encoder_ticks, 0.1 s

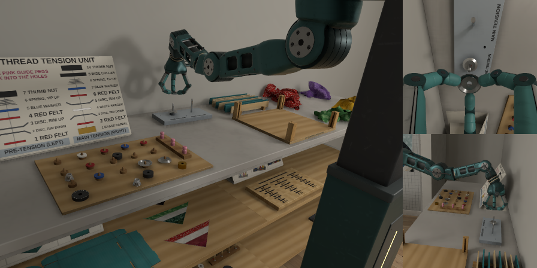R joints 4 66 44 -16 -70 -156, 735 -73 116, 4 0 -100, -89 46 -4, 33, tips 0 -26 136, 21 12 136, -21 12 136. Torso joints 616. Base. Camera -279 596 431, 71 -59 -37, -61 -79 9
2092,2794,2546,1868,1251,272,33,0,-26,136,21,12,136,-21,12,136,616,0,0,2048

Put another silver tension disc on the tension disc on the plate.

2093,2796,2530,1865,1271,277,19,0,-23,135,17,10,133,-16,9,133,616,0,0,2048
